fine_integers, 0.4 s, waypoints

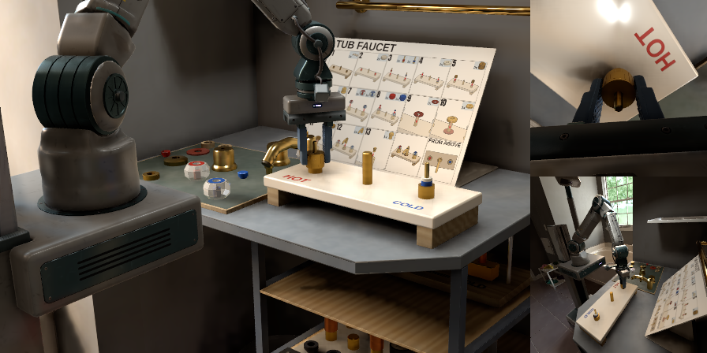R 532 -50 90, 0 1 -100, -81 59 0, 34. Base. Camera -557 -961 496, 69 66 -30, 68 -73 -4
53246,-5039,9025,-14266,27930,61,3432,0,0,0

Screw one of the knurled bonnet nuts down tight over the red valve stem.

53234,-5015,9012,-3425,31181,60,0,5,-1,2
